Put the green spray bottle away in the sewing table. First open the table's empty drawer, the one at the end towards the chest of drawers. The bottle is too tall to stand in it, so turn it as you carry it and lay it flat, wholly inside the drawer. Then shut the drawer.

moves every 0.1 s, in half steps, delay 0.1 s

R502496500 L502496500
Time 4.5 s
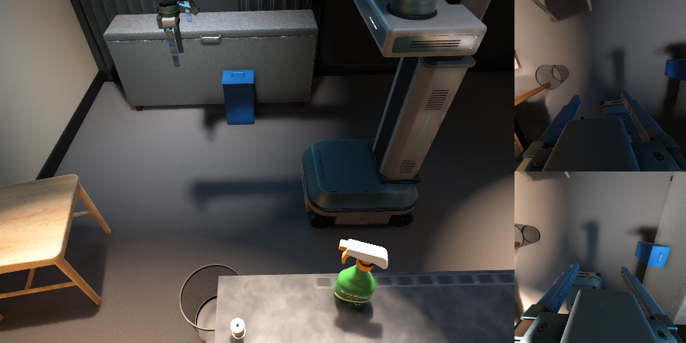C547 R432643595500600500500500600080e458580594 L432643508500600500500500600080e458580509

L510496488498500500500
L522496470496500499500
L537496447492500500500
L549494425487500499500
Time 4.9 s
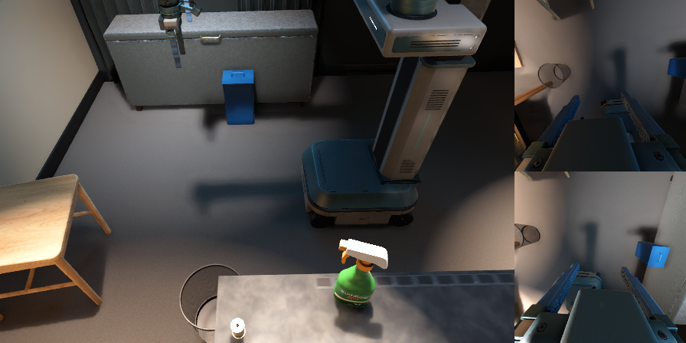C547 R432643595500600500500500600080e458580594 L435643504500600498500502600080e460580508

L558494411485500499500
L561492406484498500500
L563492406484498500500
L563490406483500498500
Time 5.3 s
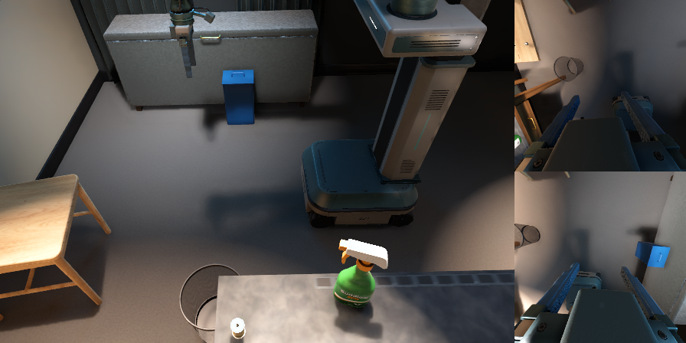C547 R432643595500600500500500600080e458580594 L447642485501599487499513599080e471580498

L562490404483500498500
L563488406483498498500
L563488408483498498500
L563486406483500498500
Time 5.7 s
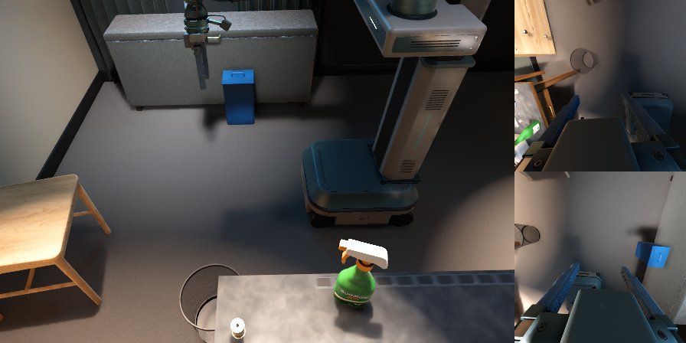C547 R432643595500600500500500600080e458580594 L460641464502597475499525597080e483580487

L563486406483500498500
L563484406483498498500
L563484408483498498500
L563482408483500498500
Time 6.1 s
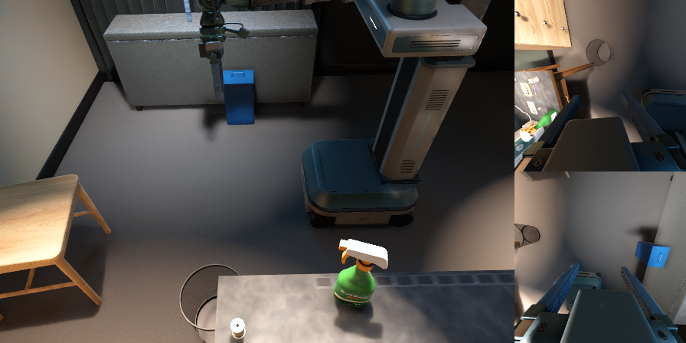C547 R432643595500600500500500600080e458580594 L474639444504593464498536593080e494580475

L563482408483500498500
L563480408483498498500
L563480406483498498500
L563478406483498498500
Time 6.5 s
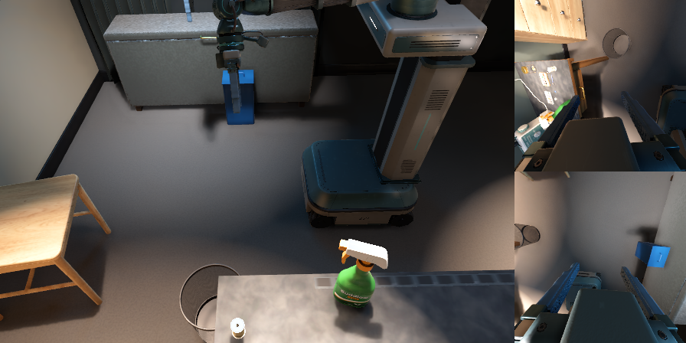C547 R432643595500600500500500600080e458580594 L487635423506588453499547588080e505580465

L563478408483500498500
L562478410483500498460
L564476410483498498460
L564476410483498498460
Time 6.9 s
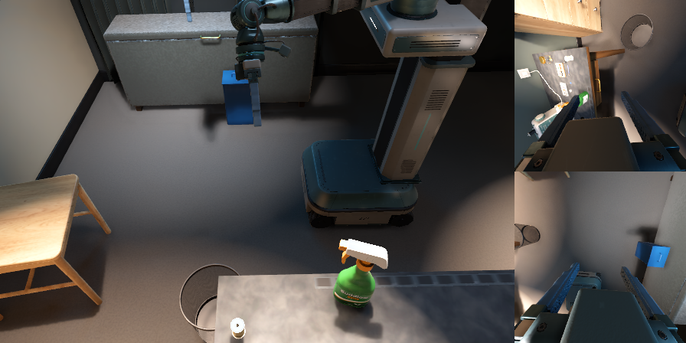C547 R432643595500600500500500600080e458580594 L500632403508582444499557582080e516580453

L564476410483498498500
L564474410483498498460
L562474410483500498473
L562472410485500497500
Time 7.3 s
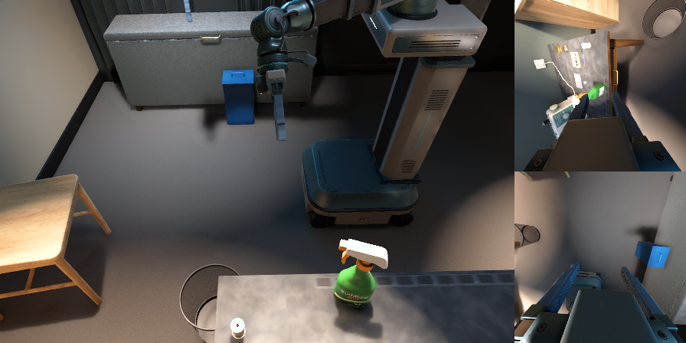C547 R432643595500600500500500600080e458580594 L514627383510575435499566575037e526580442

L562472412485498497500
L559472417485498497500
L550476431487498497500
L538480450489500498500
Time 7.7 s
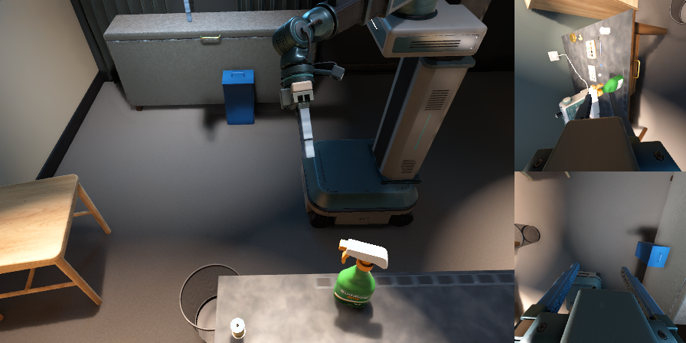C547 R432643595500600500500500600080e458580594 L526622364512568427500573568031e536580430

L522486472494500499500
L510492490
hold
hold
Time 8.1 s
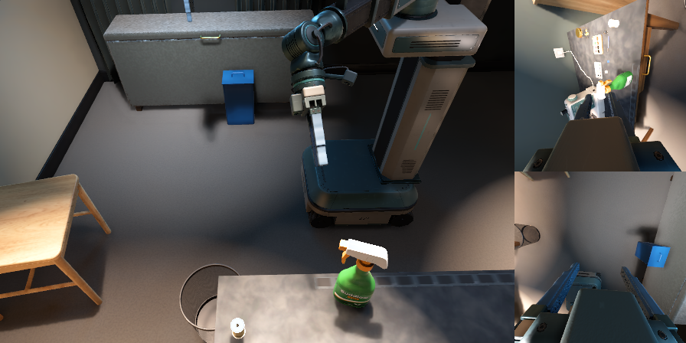C547 R432643595500600500500500600080e458580594 L530621359512565425500576565031e539580425

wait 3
L503496503
hold
hold
L502496502
R502498502 L502498502
R502504502 L502502502
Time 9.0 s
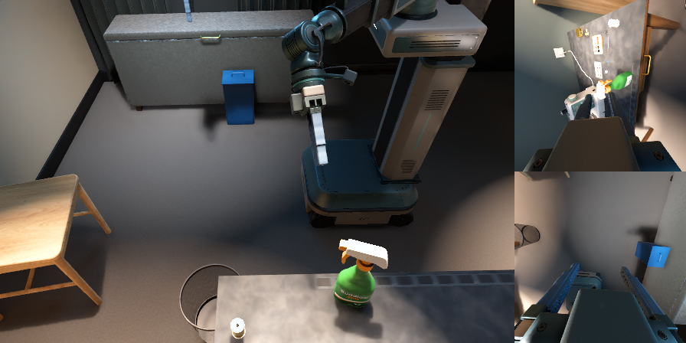C547 R432643595500600500500500600080e458580594 L530621359512565425500576565031e540580425

R502512502e500514500 L502510502e498514500
R500520502e500522500 L502518502e498522500
R500526502e500528500 L502524502e498528500
R502532502e500534500 L502530502500500500500e498534500
